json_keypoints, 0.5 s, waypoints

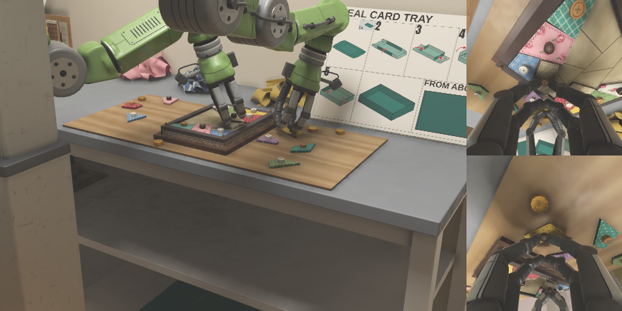R 583 -136 33, -24 25 -94, -71 -71 0, 11, tips 18 -13 146, 18 14 146, -18 7 146, -18 -7 146. L 485 -52 64, 22 -24 -94, 69 72 -2, 10, tips 18 13 147, 18 -13 147, -18 -7 146, -18 6 146. Base. Camera -603 -763 476, 78 51 -37, 55 -84 0
{"right": {"points": [611.9, -166.0, 145.4, 594.0, -125.3, 32.8, 571.9, -147.4, 32.7], "thumb": [18.3, -13.1, 146.0], "index": [18.4, 14.3, 146.0], "middle": [-18.4, 7.2, 145.6], "ring": [-18.4, -6.7, 145.7]}, "left": {"points": [458.5, -23.3, 177.4, 495.7, -41.5, 63.7, 474.8, -63.2, 64.3], "thumb": [18.1, 13.5, 146.8], "index": [18.4, -12.7, 147.0], "middle": [-18.4, -7.2, 146.0], "ring": [-18.4, 6.3, 146.1]}, "base": [0.0, 0.0, 0.000]}

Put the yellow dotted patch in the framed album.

{"right": {"points": [611.7, -166.1, 144.5, 592.2, -126.7, 32.1, 573.0, -145.8, 32.0], "thumb": [18.3, -11.8, 145.8], "index": [18.4, 11.9, 145.2], "middle": [-18.4, 5.8, 144.9], "ring": [-18.4, -5.3, 145.0]}, "left": {"points": [455.3, -25.0, 172.1, 489.0, -46.9, 58.5, 475.1, -61.3, 59.0], "thumb": [18.2, 10.1, 145.7], "index": [18.4, -8.3, 144.9], "middle": [-18.4, -5.0, 144.8], "ring": [-18.4, 3.6, 145.2]}}
